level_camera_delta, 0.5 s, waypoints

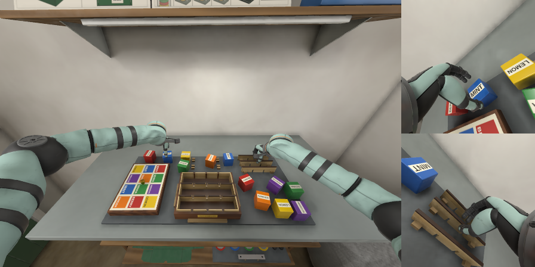R 277 483 479, 0 100 5, 1 -5 100, 14, tips 13 26 104, 20 53 105, 6 53 105. L -178 457 518, 0 100 0, 19 0 -98, 57, tips 12 -4 105, 20 -75 105, 5 -74 105. Base. Camera 539, 0 56 83, 100 1 0

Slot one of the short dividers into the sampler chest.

R500517500500500501486t500508500i500491500m500491500 L499500500500500500499t500500500i500499500m500500500 B500500500
